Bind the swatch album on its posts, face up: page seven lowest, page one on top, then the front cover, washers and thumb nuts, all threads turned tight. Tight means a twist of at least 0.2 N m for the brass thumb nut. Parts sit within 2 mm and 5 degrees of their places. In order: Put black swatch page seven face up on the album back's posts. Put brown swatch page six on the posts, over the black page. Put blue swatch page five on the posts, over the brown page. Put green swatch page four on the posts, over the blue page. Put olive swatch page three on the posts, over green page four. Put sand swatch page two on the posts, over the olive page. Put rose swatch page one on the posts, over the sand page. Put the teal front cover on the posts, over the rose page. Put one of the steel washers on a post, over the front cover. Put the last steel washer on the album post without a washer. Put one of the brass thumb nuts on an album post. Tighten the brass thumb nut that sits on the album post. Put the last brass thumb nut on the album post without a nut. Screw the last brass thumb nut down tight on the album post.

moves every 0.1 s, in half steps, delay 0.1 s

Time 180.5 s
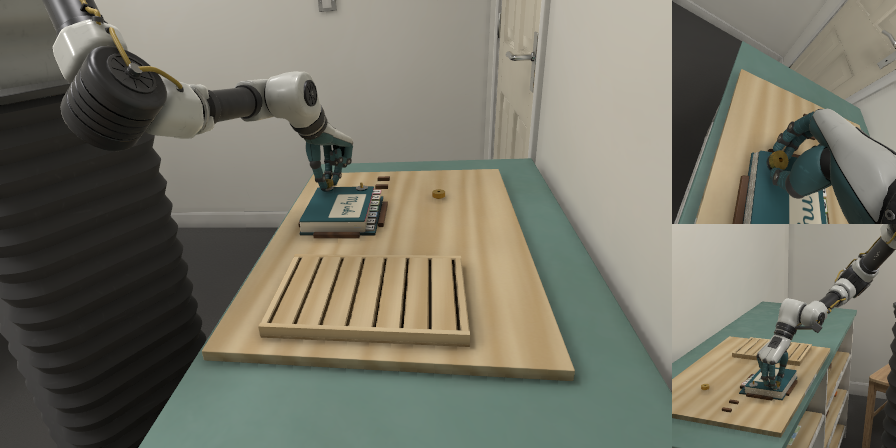C526 R486586481500600500555500583017t514529624i524562626m507561625r490541557l479541552e428523396

R498496504500604500500
R498496504499614499500r500502499l500501499
R498496504499618499500
R498496504499620499500
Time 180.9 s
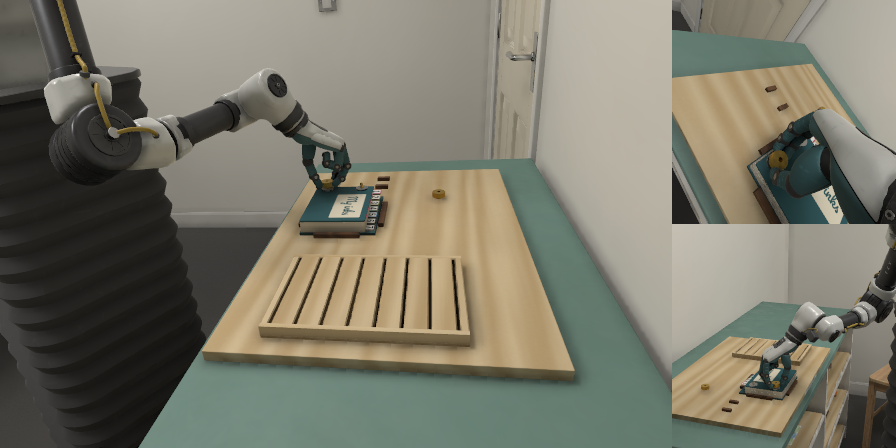C526 R486586480500600500597500524017t515529624i525562626m507561625r490543556l478542551e410540411

R498496504500622500500
R498496504500614500500
R498496504499592499500
R500496503497564500500
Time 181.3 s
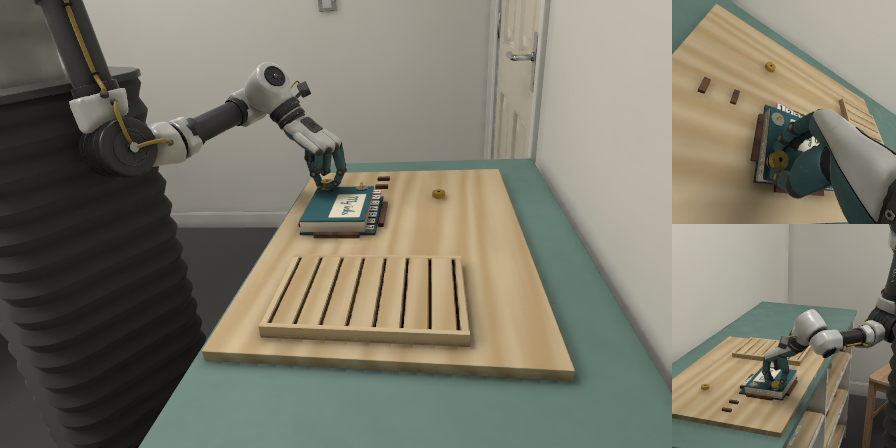C526 R485586480500600501584500446017t515529624i524562626m507560625r490543556l478542551e404549438

R500496503497532500500t505514496i498491497
R500496503500512500500
hold
hold
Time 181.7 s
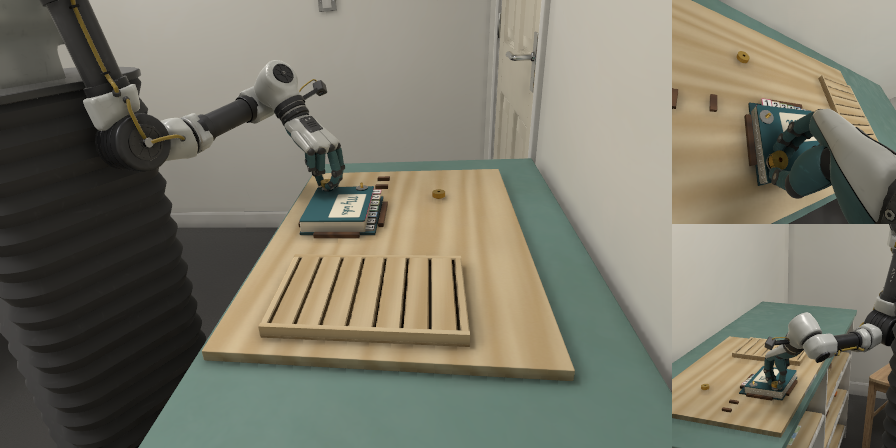C526 R485586480500600500571500429017t515529624i524562626m507560625r490543556l478542551e406549446

Rt503510498i499495499m499497499
R500496503499494499500t501502500i500499500m500499500
R500496503499474499500t500499500i500501500m500502500
R500496503500450500500t500497500i500503500m501504500
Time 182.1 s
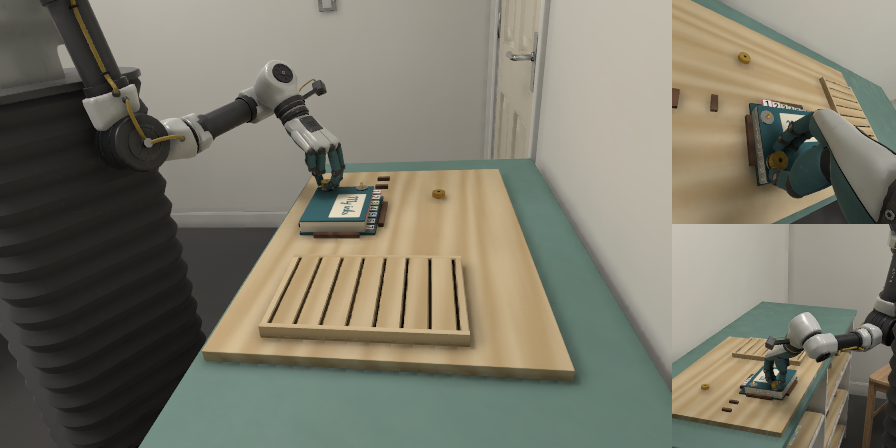C526 R485586480501600500573499432019t515528625i524563626m506560625r490543556l478542551e406549446

R500496503500420500500t500494500i500507500m500509500r500499501l500500501
R500498503500398500500m500509500r500498504l500498503
R499498501500386500500t500499500m500506500r500499503l501498505
R499496501500382500500m500501500r500499506l500499503
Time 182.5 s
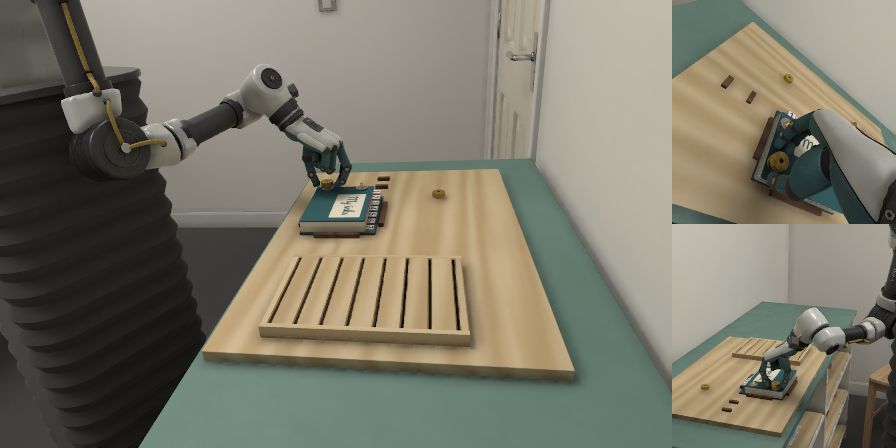C526 R486586481500600500600500497033t515522625i524570626m507571625r490542559l478540554e404546425

R497496503500382500500l501498503
R497498503500384500500r500500504l501498503
R497498503501394501500r500500502l501499504
R497498503501406501500r500500502l500500502
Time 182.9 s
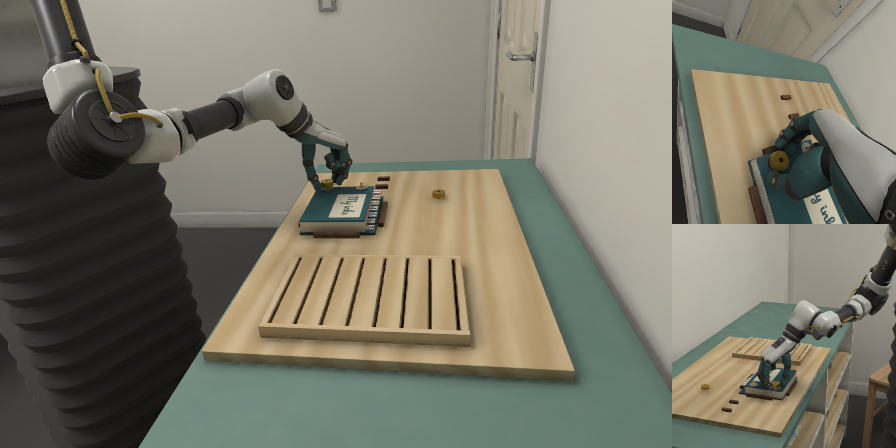C526 R485586481501600499571500570031t515524625i524570626m507570625r490541564l479538558e420531400

R500498503500414500500
R500498503500418500500r500499501l500500501
R500498500499422501500r500499501
R500496500499424501500
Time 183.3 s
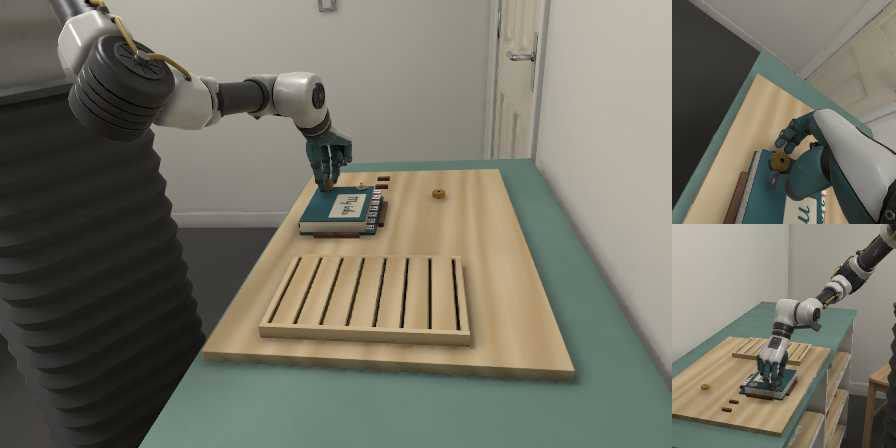C526 R485586481501600500526500597031t515524625i524570626m507570625r490540565l478539559e432520396

R500496500500422503500
R500496503500420503500
R500496503501416501500t500506500i499493500m500495500
R497496503500406500500
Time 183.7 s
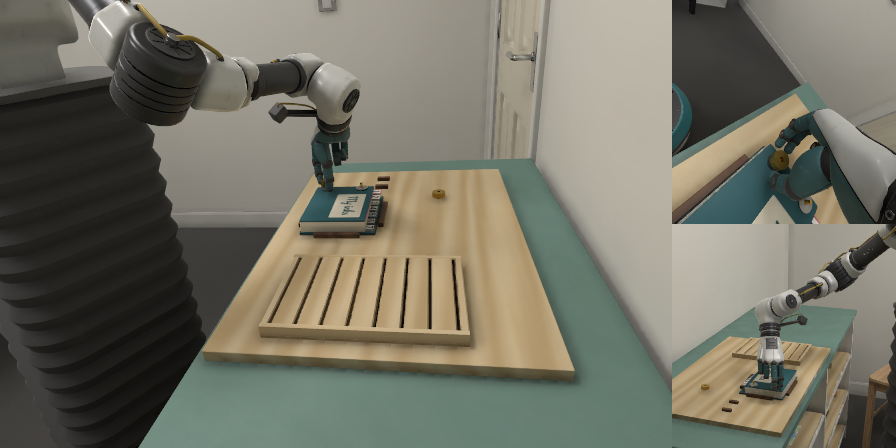C526 R485586481501600500463500593029t515525625i524569626m507569625r490540566l478539560e442519405

R496498501499400501500t500505500i500492499m500495500
R497496503499412501500t499500500i500492499m500495500
R499496501499436501500i500498500m500495500
R499496501497466500500m500494500
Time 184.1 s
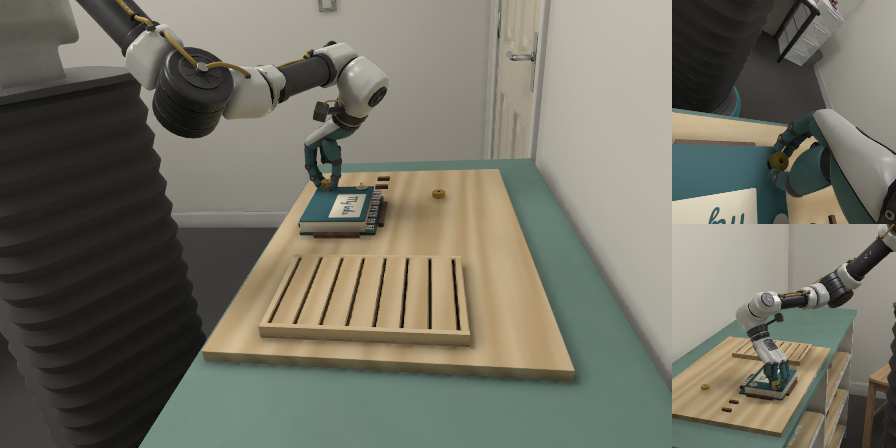C526 R485586481501600501419500559021t516527625i524562626m507563626r490540566l478539560e445527419

R499498499497494500500t500504499i499497499m500499499
R499498499499524499500t500510498i499494498m499498498r500500499l500501499
R500498497500550500500t500514497i499492498m499496498r500500497l501500497
R499498499500578500500t501512497l501501497
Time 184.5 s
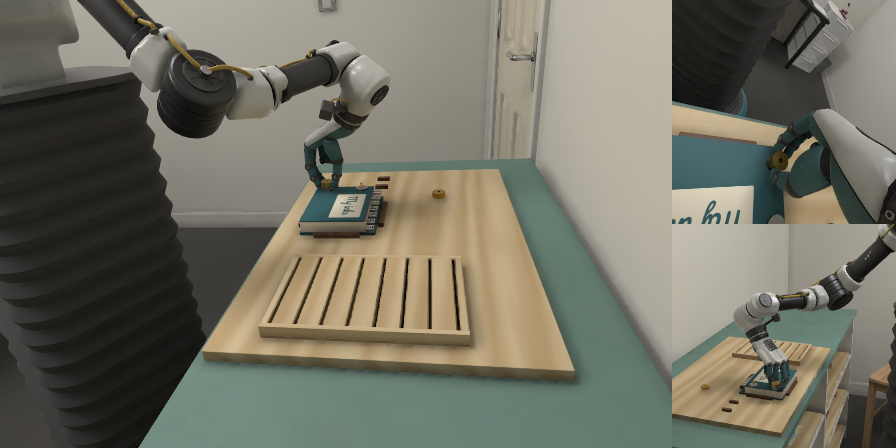C526 R485586481501600500425500566018t514529625i524561626m506562625r490540565l479539558e445526419

R499498501500596500500t503512497i498492498m500494498r500500497
R499496501500598500500t503513496i498491497r500500497l501501497
R499498501501590499500t504514496i498490497m500493497r500500497
R499498501501582499500r500500497l500500498
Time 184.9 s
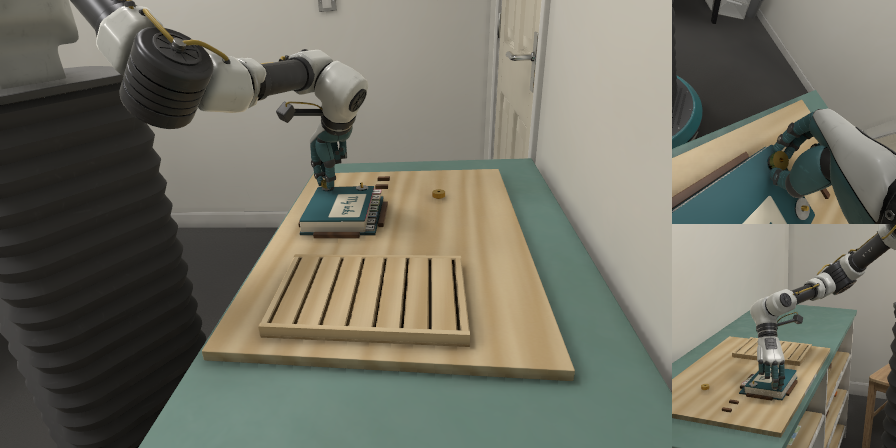C526 R485586481500600499480501598017t514529624i524561626m506561625r490540561l479540555e441517401

R499496501501580499500r500501497l500500498
R499498501501576499500l500500498
R497498503501578499500
R497498503500580500500t503515496r500501498l500501499
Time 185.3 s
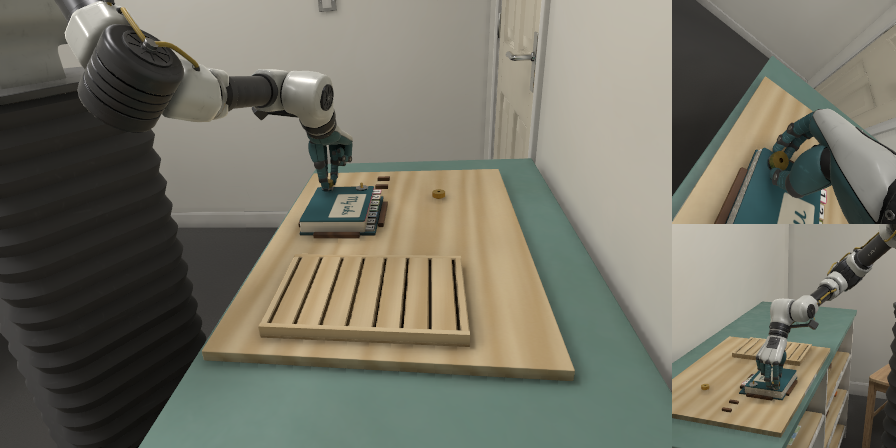C526 R486586481500600500529500596017t514529624i525561626m506561625r490541558l479540553e435517396

R497498503500586500500
R499496501499592499500
R499498501499602499500t504515496r499501499l500501499
R500498503499614499500
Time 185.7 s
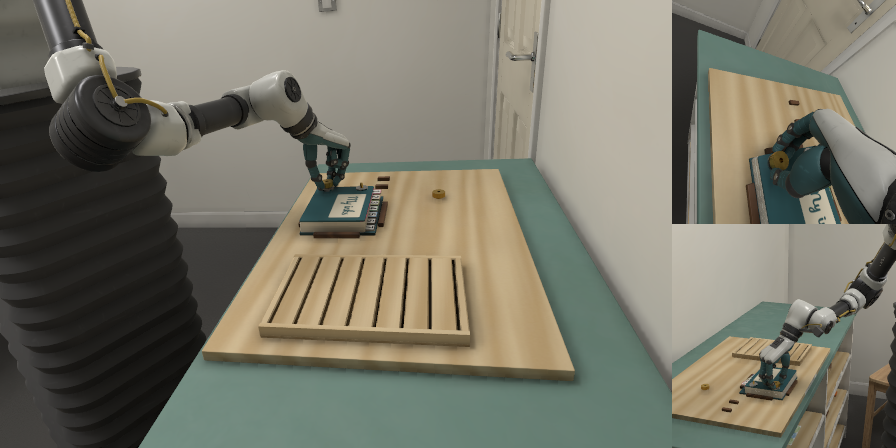C526 R486586481500600500579500561017t514529624i525561626m506561625r490542557l478541552e419531401

R499496501499620499500
R499496501499620499500
R499498501499618499500
R499496501499612499500
